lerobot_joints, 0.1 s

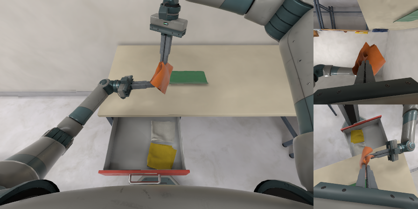R joints 99 18 -90 84 107 -93 94, 621 -31 1144, -13 7 -99, 47 89 0, 5. L joints 32 26 -37 80 137 -67 -80, 592 21 1024, -8 -98 17, 98 -11 -18, 3. Torso joints 796. Base. Head 0 55. Camera 129 1 1510, 57 0 -82, 0 -100 0
{"right_j1.pos": 99.1, "right_j2.pos": 18.3, "right_j3.pos": -90.1, "right_j4.pos": 83.7, "right_j5.pos": 106.7, "right_j6.pos": -92.9, "right_j7.pos": 93.9, "right_grip.pos": 4, "left_j1.pos": 31.5, "left_j2.pos": 26.0, "left_j3.pos": -36.6, "left_j4.pos": 80.1, "left_j5.pos": 136.8, "left_j6.pos": -67.4, "left_j7.pos": -80.1, "left_grip.pos": 2, "t1.pos": 795.7, "forward.pos": 0.0, "left.pos": 0.0, "turn_left.pos": 0.0, "pan.pos": 0.0, "tilt.pos": 55.0}

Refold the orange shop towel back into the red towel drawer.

{"right_j1.pos": 99.3, "right_j2.pos": 20.1, "right_j3.pos": -90.0, "right_j4.pos": 87.0, "right_j5.pos": 107.8, "right_j6.pos": -90.8, "right_j7.pos": 106.8, "right_grip.pos": 5, "left_j1.pos": 32.8, "left_j2.pos": 26.1, "left_j3.pos": -35.7, "left_j4.pos": 80.5, "left_j5.pos": 133.6, "left_j6.pos": -66.3, "left_j7.pos": -85.3, "left_grip.pos": 0, "t1.pos": 795.7, "forward.pos": 0.0, "left.pos": 0.0, "turn_left.pos": 0.0, "pan.pos": 0.0, "tilt.pos": 55.0}
